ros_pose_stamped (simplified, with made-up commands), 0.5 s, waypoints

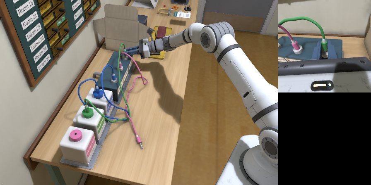R 825 -221 124, 78 58 -25, 59 -80 -2, 14. Camera 173 573 825, 42 -59 -69, -81 -59 1
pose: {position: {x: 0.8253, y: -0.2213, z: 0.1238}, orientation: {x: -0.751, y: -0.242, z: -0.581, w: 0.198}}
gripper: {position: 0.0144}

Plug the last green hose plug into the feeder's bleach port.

pose: {position: {x: 0.8269, y: -0.2202, z: 0.0931}, orientation: {x: -0.768, y: -0.241, z: -0.561, w: 0.195}}
gripper: {position: 0.0004}
